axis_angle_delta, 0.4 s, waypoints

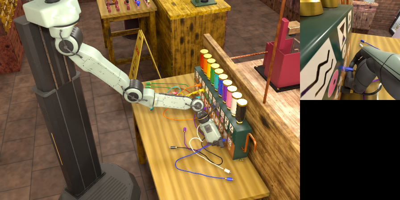R 711 386 33, 24 45 -86, 68 -71 -18, 5, tips 21 38 128, 24 71 130, 8 54 75, -14 52 67. Base. Camera 1251 -811 1331, -52 60 -61, 78 62 -6

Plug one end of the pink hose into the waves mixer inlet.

position: -0.5 -0.4 1.1; rotation: -0.64 0.75 0.19 0.7; gripper: 1.1; thumb: 0.0 -0.2 0.0; index: -0.1 0.8 0.0; middle: 0.0 -0.1 1.2; ring: 0.1 -0.3 1.0
base: 0.0 0.0 0.0
